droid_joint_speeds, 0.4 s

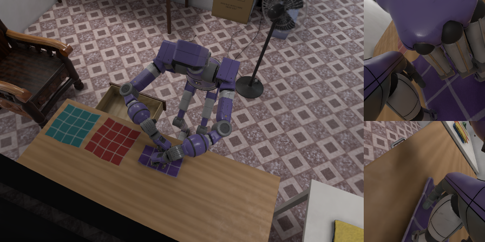R joints 99 33 -69 95 81 -60 -42, 557 -15 827, 27 0 -96, -2 100 0, 28, tips 15 17 124, 15 76 125, 6 43 74, -10 40 67. L joints 103 18 -67 64 86 -61 -57, 648 -12 826, 28 0 -96, -2 100 0, 28, tips 15 -17 124, 15 -77 125, 7 -44 74, -10 -40 66. Torso joints 328. Base. Camera 1076 296 2184, -48 -19 -86, -38 92 1

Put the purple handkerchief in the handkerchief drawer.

[-0.03, 0.00, -0.01, -0.01, -0.02, 0.03, -0.02, 0.71, 0.000, 0.000, 0.000, 0.000, 0.000, 0.000, 0.000, 0.000, 0.000, 0.000, 0.000, 0.000, -0.01, -0.01, -0.01, -0.02, -0.02, 0.01, -0.01, 0.71, 0.000, 0.000, 0.000, 0.000, 0.000, 0.000, 0.000, 0.000, 0.000, 0.000, 0.000, 0.000, 0.000, 0.000, 0.000, 0.000]
